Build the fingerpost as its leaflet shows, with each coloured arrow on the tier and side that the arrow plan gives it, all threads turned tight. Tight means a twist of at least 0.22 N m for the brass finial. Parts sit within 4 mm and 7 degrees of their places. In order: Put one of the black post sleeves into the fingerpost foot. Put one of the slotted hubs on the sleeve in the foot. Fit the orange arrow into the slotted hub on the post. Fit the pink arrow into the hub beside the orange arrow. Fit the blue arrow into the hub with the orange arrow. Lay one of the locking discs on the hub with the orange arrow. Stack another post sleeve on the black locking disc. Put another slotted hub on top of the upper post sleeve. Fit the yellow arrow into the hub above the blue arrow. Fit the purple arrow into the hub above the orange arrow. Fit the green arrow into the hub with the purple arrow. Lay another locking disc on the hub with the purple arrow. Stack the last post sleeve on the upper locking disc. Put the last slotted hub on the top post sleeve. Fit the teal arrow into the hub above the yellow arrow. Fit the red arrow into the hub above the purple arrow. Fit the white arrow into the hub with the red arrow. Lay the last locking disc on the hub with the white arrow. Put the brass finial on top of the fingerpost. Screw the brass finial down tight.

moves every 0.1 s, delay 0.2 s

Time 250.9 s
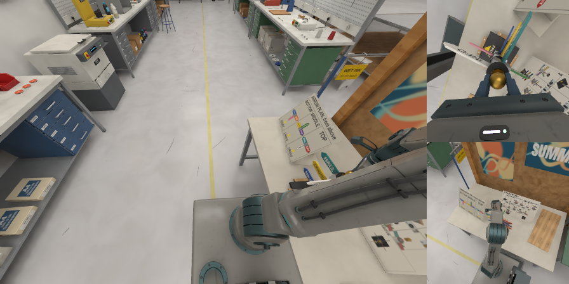C553 R637639308501600500586499551033e577529269

R498501501499559502500e498499510
R498501501500558502500
R499501501500552501500
R499501501500543501500
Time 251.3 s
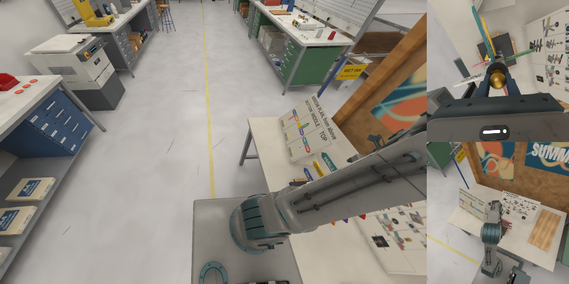C553 R637639308501600500595499470033e574528274

R500501501500526501500
R500501501500510501500
hold
hold
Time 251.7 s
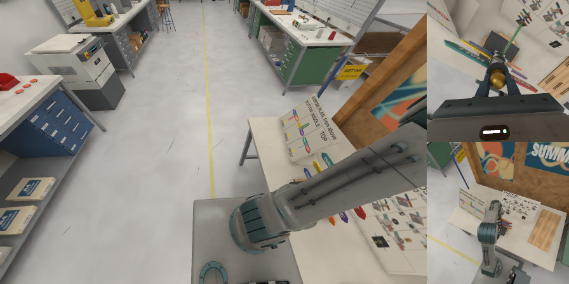C553 R637639308501600500561500421033e573528277

R500502500500500501512
hold
hold
hold
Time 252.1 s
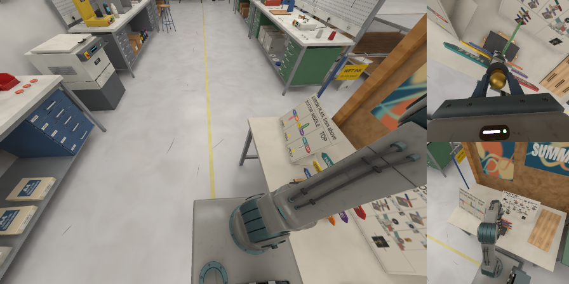C553 R637639308500600500560500420045e573528277

R500499500500497500500
R500499500501483500500e503501494
R500500500501467500500
R500500500501454500500
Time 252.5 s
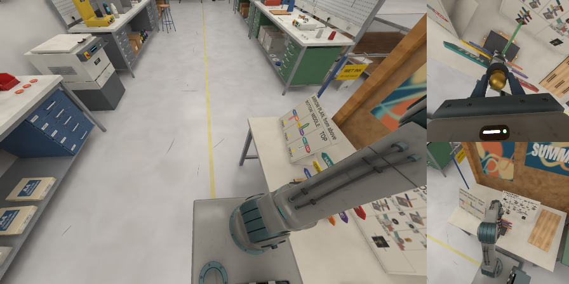C553 R637639308500600500563500422045e574528277

R500500501500447500500
R500500501500444500500e505502489
R500500500501444500500
R500500499501444500500
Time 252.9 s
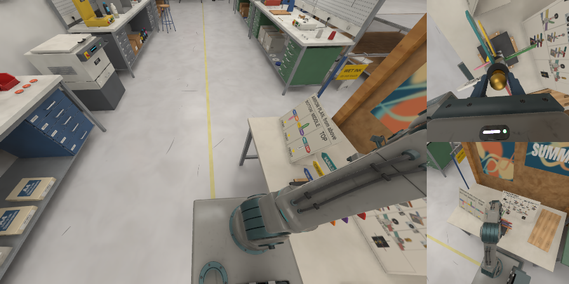C553 R637639308500600500598500479045e575529274

R499500500501443500500e505502488
R499500500501443500500
R500500499501444500500
R500500500501444500500e507503487
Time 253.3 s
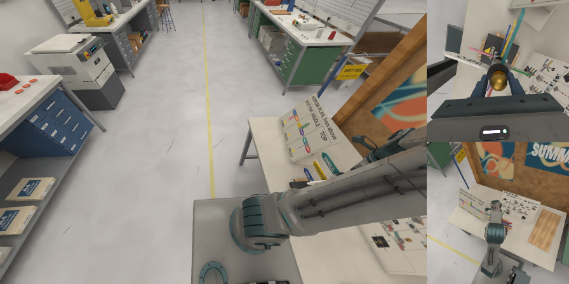C553 R637639308500600500587500549045e577529269

R500500501500443500500
R500500500500443500500
R500500500501443500500e508505484
R499500500501444500500
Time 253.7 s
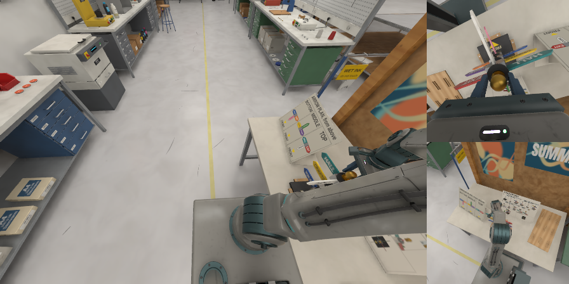C553 R637639308500600500514500599045e579531264

R500500499501444500500e509507482
R500500501501443500500
R500500500501443500500e511510480
R500500500501444499500
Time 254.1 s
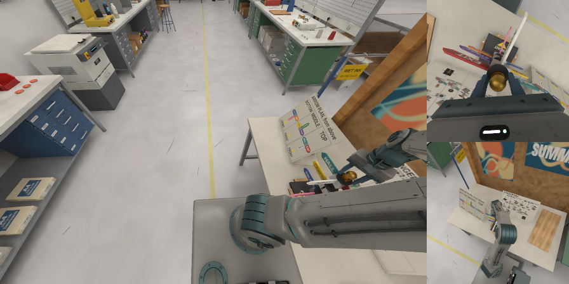C553 R636639308499600500445500584045e583533258

R500500500501444499500e512512479
R500500500501444500500
R500500500501444500500e515517478
R500500500501443499500
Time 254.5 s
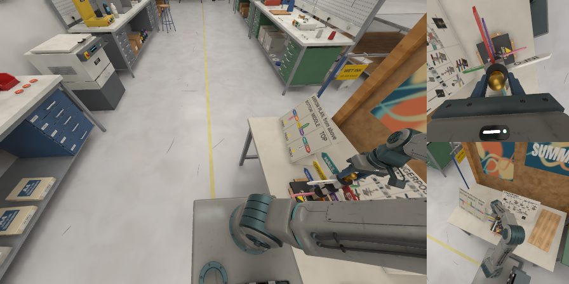C553 R636639308500600500400500507045e587537249

R499500500500444499500
R500500500500450500500e514518482
R500500501500459500484
R500500500501475500500
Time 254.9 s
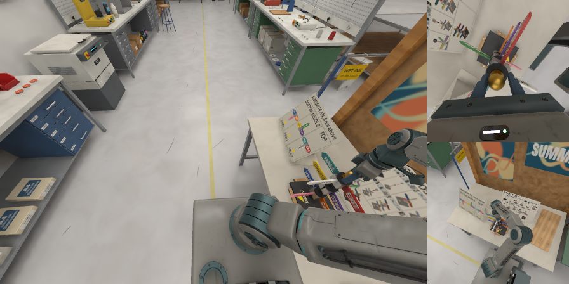C553 R636639308500600500426500432045e593544241

R498500499500493500500
R498500499500515500500
R498500499499533500493e492488510
R498500499499547501504
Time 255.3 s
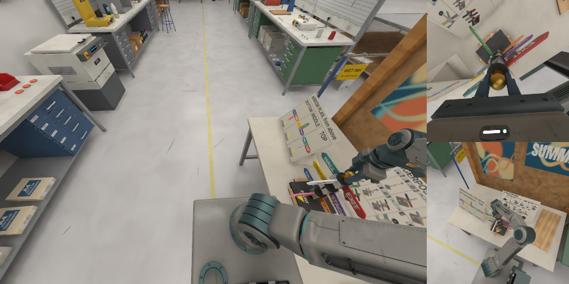C553 R637639308500600500447500415034e596549236

R498500499499555501500
R498500499499558501500
R498500499498558501500e486484522
R498500499498558502500
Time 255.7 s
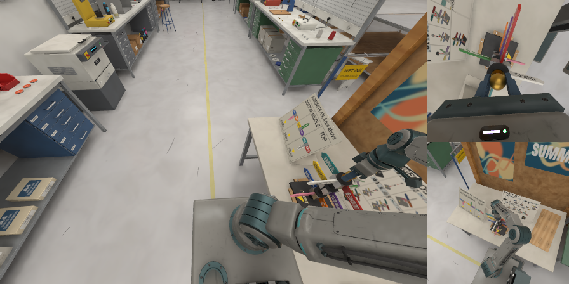C553 R637639308500600501406500466033e592543242

R498500499499558502500
R498500499499559501500e488488520
R498500499499559501500
R498500499499558501500
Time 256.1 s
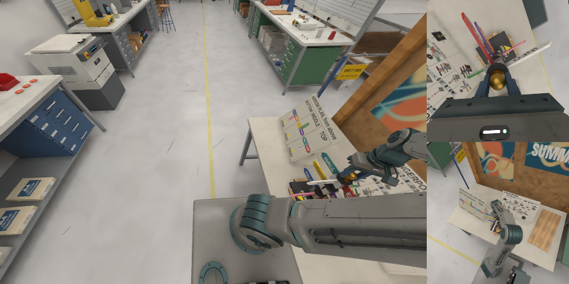C553 R637639308500600500407500536034e586536252

R498500499499558501500e490492517
R498500499499559501500
R498500499499559500500
R498500499499558500500e492495514
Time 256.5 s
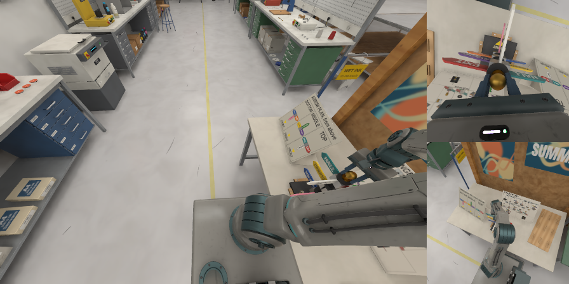C553 R637639308500600500473500596033e582532259

R498501499499558501500
R498501499499558501500
R498501499499559501500
R498501499498559501500e494498512
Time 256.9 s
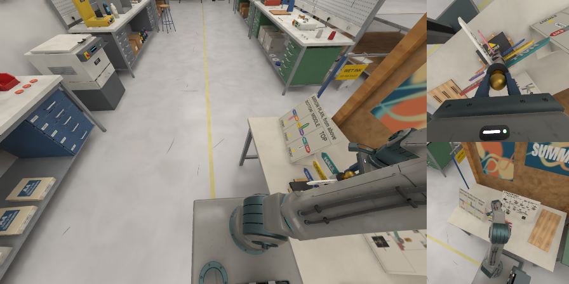C553 R637639308500600501543500590033e579530265

R498501499498558501500
R498501499499558501500
R498501499499559501500e497498510
R498501499499559501500
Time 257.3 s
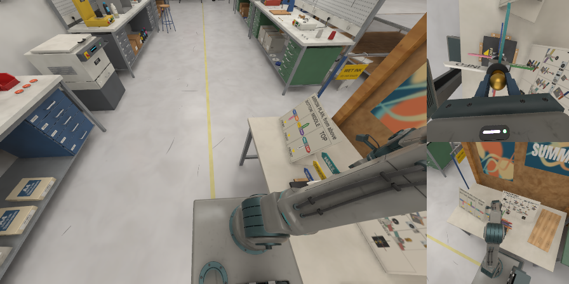C553 R637639308500600501595500530034e576529270

R498501499499557501500
R498501499499552501500
R499501499499544501500e499500505
R499500499500527501500
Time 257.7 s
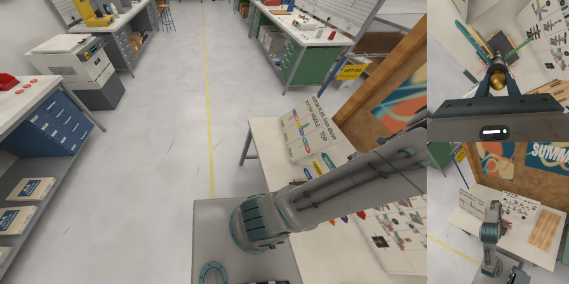C553 R637639308500600500587500451033e574528275

hold
hold
hold
R499500499500501500511
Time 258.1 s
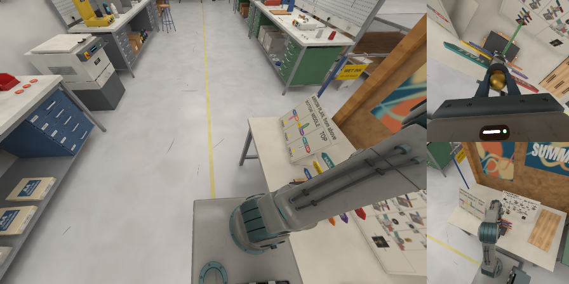C553 R637639308500600500561500421033e574528276

hold
hold
hold
R500500500501492500500
R500500500501476500500
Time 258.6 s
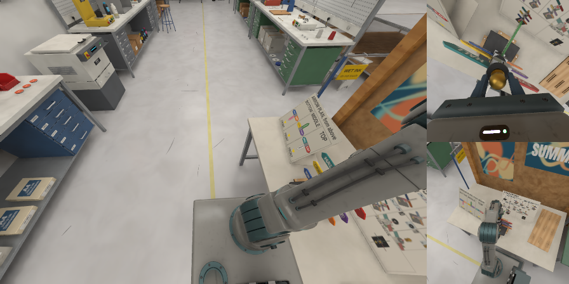C553 R636639308500600500561500421044e574528276

R500500500500461500500
R500500501500451500500
R500500501501445500500e505502489
R500499500501443500500
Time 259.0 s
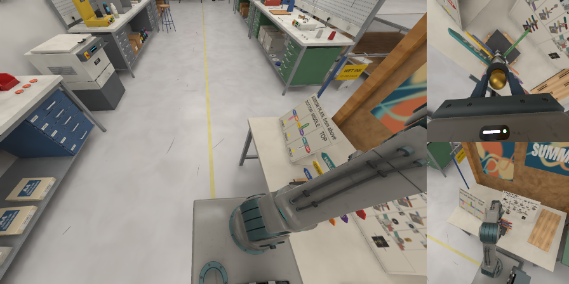C553 R636639308500600500582500443044e574528275

R500500499501443500500
R500500500501444500500
R500500501501444500500e507503487
R500500500500443500500
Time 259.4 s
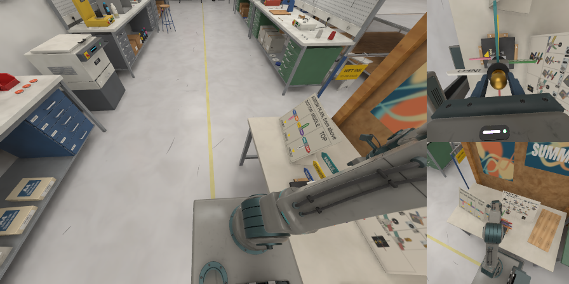C553 R636639308500600500598500520044e576529271

R500500499500443500500
R500500500501444500500e507503487
R500500500501444500500
R500500500501443500500e508505484
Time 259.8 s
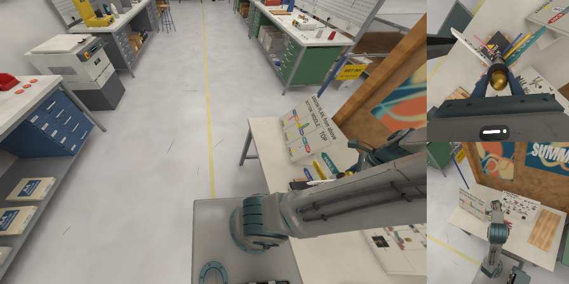C553 R636639308500600500560500580044e578530267

R499500501501443500500
R500500500501444500500
R500500500500444500500e510508483
R500500500500443500500
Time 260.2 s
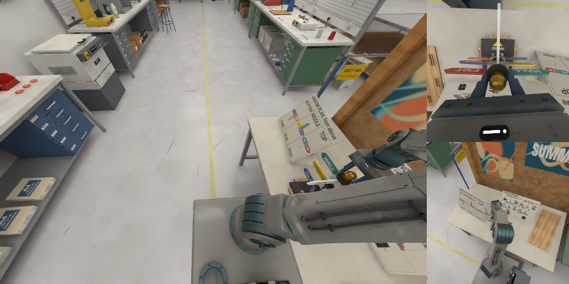C553 R636639308499600500473500596044e581532260

R500500500501443500500
R500500500501444500500e511511479
R499500500501444500500
R500500500501444499500e514515478
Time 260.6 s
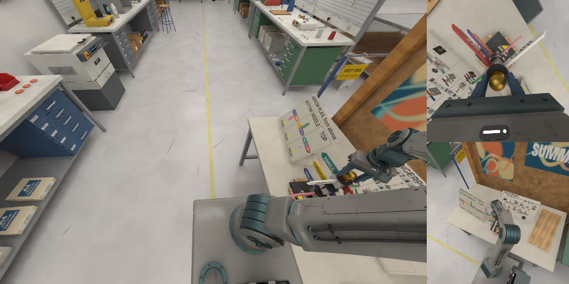C553 R637639308499600500411499545044e585535253

R500500500501444499500
R500500500501443500500
R500500500501447500500e515519480
R500500500501453500500
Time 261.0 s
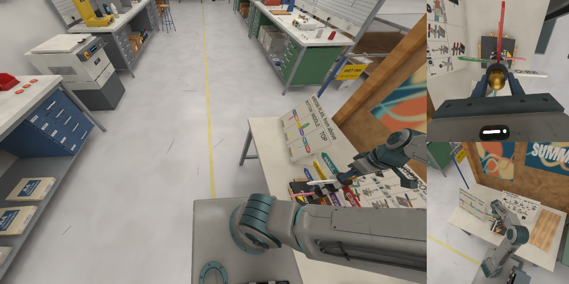C553 R636639308500600500406500466044e591541244

R500500500500466500484
R500500500500484500500
hold
hold
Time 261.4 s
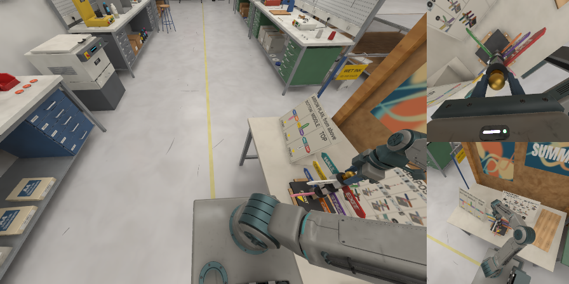C553 R637639308499600500447500415037e596548237

R498500499500509500500
R499500499500525500494
R498500499499541500500e489486513
R498500499499551500500
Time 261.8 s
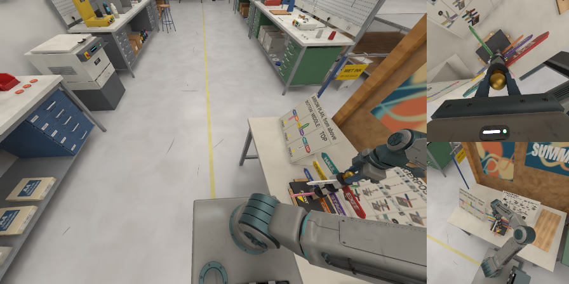C553 R637639308499600500447500415033e596548237

R498501499499556501500
R498501499499558501500e486482522
R498501499498558501500
R498501498498558501500e487486522
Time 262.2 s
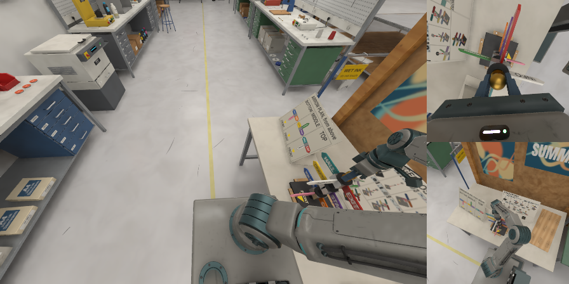C553 R637639308500600501406500466033e591541244

R498501499499558501500
R498501499499559501500
R498501499499559501500e490491518
R498501499499558501500
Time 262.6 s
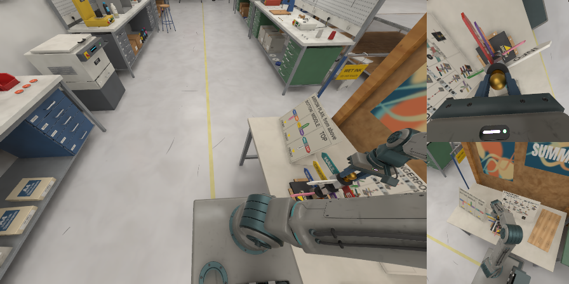C553 R637639308500600500411500546033e585535253

R498501499499558501500
R498501499499558501500e491494516
R498501499499558500500
R498501499499558501500
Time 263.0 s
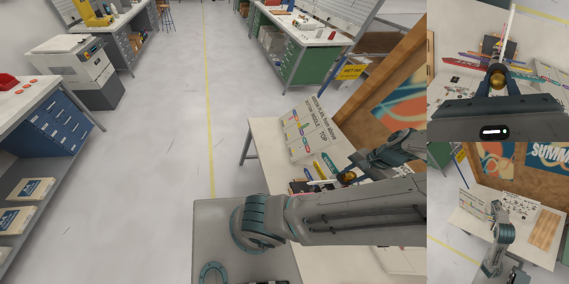C553 R637639308500600500473500596033e581532260

R498501499499559501500e494496513
R498501499498559501500
R498501499498558501500
R498501499498558501500e495498512
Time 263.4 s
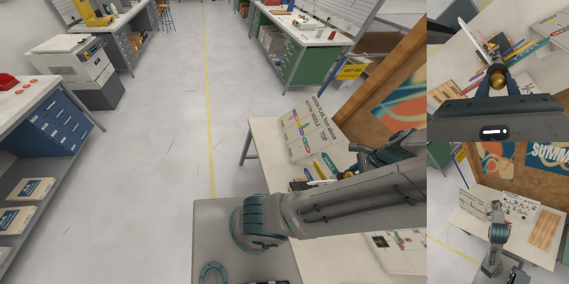C553 R637639308500600501543499590033e578530266

R498501499499558501500
R498501499499558501500
R498501499499558501500e497499510
R498501499499559501500
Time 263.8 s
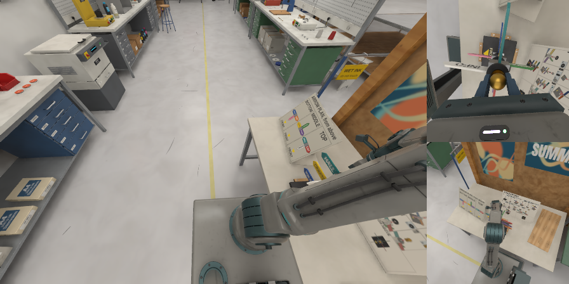C553 R637639308500600501598500520033e576529271

R498501499499555501500
R498501499499549501500
R499501499500535501500
R499501499500518501500
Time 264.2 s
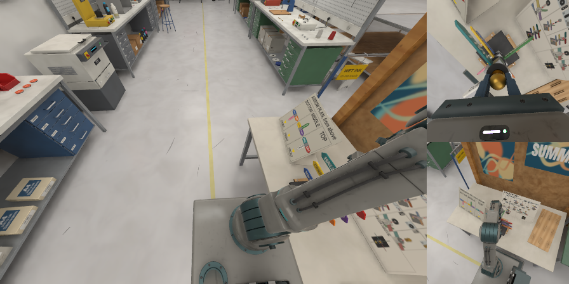C553 R637639308500600500582500443033e574528275

hold
hold
R499501499500501500512
hold
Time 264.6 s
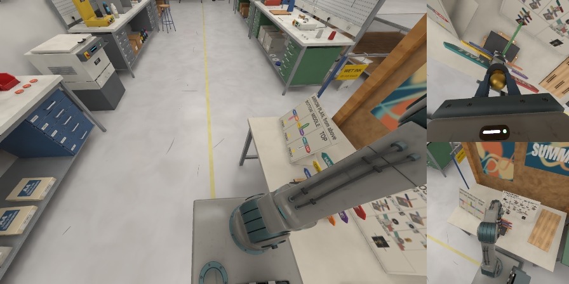C553 R637639308500600500561500421033e574528277

hold
hold
R500499500500498500500
R500499500500484500500e503501494
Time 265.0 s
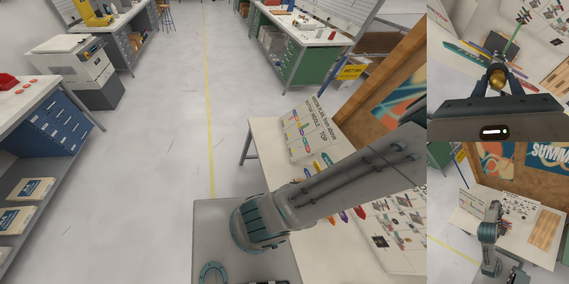C553 R636640308500600500561500420045e574528277

R500500500501468500500
R500500500501455500500
R500500501501447500500
R500500501501444500500e505502490
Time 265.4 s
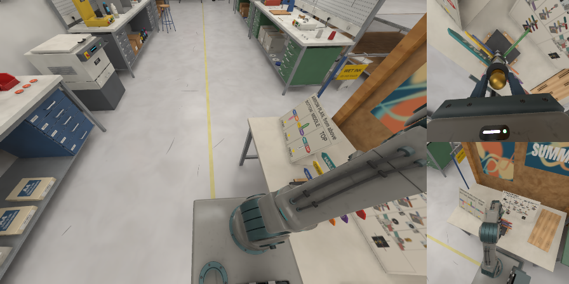C553 R636640308500600500582500443045e574529276

R500500500501443500500
R500500500500443500500
R499500500500444500500e506502488
R500500500501444500500
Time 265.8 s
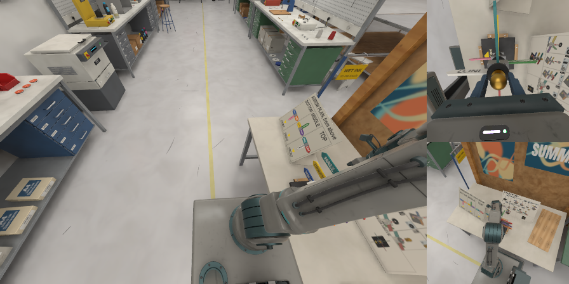C553 R636639308500600500598500520045e576529272

R500500499501444500500
R500500500501443500500
R500500501500443500500e508504486
R500500500500443500500
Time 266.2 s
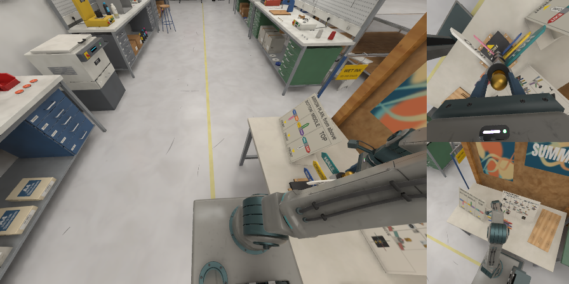C553 R636639308500600500552500585045e578530267

R500500500501444500500
R499500500501444500500e508506483
R500500500501444500500
R501500499501443500500
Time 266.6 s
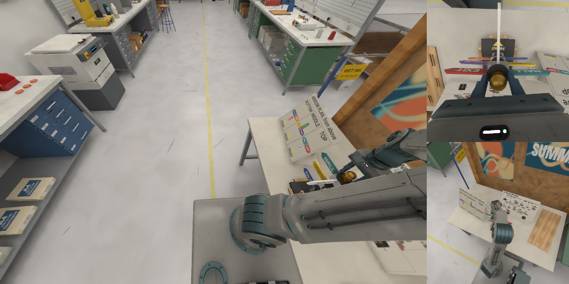C553 R636640308500600500473500596045e581532262

R500500500501443500500e511509481
R499500501500444500500
R500500500500444499500e513513479
R500500500501443499500
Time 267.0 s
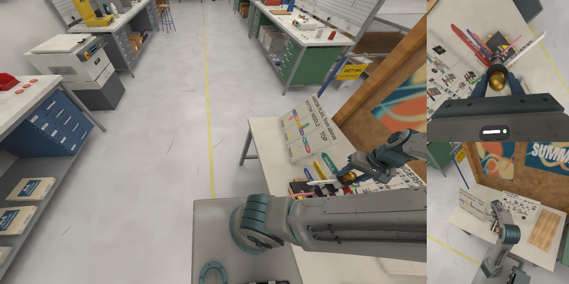C553 R636640308499600500411499546045e585535254

R500500500501443500500
R500500500501444500500
R500500501500445500500e515519479
R500500500500450500500
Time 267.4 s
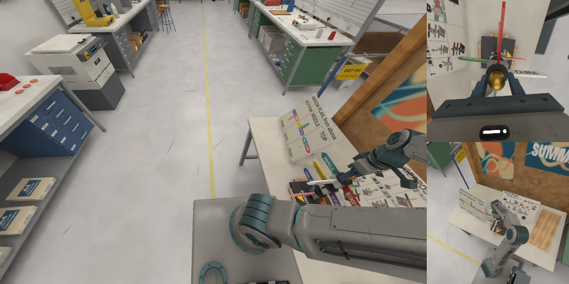C553 R637639308500600500403500476045e590540245

R500500500501458500484
R500500500501475500500
hold
R499500499500499500494
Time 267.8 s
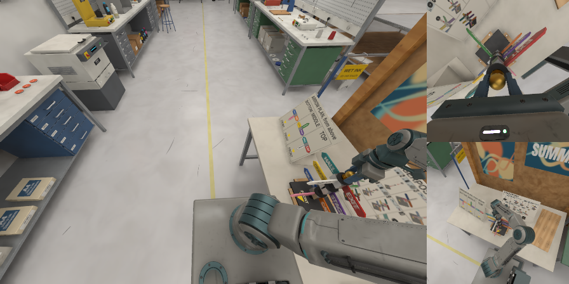C553 R637639308499600500443500418036e596548238

R499500499500503500500
R499500499499517500494
R499500499499533500500e492488511
R499500499499547500500
